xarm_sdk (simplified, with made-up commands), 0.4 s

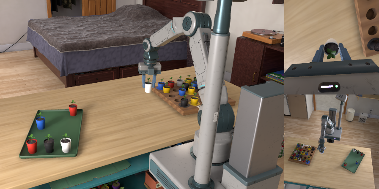R 620 -21 134, 7 -1 -100, -32 -95 -1, 41. Base. Camera -780 771 779, 81 -44 -40, -46 -89 3
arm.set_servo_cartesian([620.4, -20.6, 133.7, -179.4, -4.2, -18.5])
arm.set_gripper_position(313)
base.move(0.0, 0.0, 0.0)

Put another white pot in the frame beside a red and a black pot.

arm.set_servo_cartesian([656.3, -121.7, 147.1, -179.9, -4.5, -27.5])
arm.set_gripper_position(237)
